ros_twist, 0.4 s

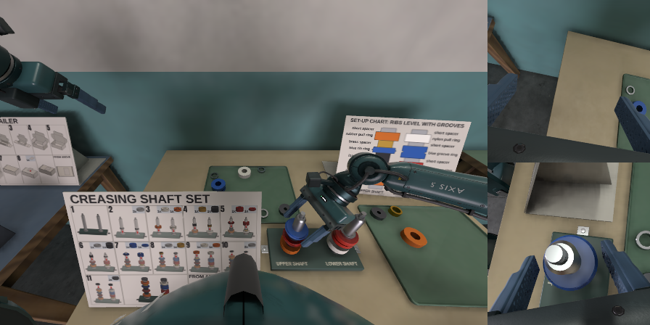R 320 -137 961, -20 55 -81, 94 34 0, 71. L 502 409 1197, 61 0 -79, 0 -100 0, 110. Base. Head 0 41. Camera 114 0 1362, 75 0 -66, 0 -100 0

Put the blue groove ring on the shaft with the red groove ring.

right_twist: {linear: {x: 0.004, y: -0.008, z: 0.087}, angular: {x: 0.00, y: 0.00, z: 0.00}}
right_gripper: {position: 0.071}
left_twist: {linear: {x: 0.000, y: 0.000, z: 0.000}, angular: {x: 0.00, y: 0.00, z: 0.00}}
left_gripper: {position: 0.110}
cmd_vel: {linear: {x: 0.000, y: 0.000}, angular: {z: 0.000}}
head: {pan: 0.00, tilt: 0.00}
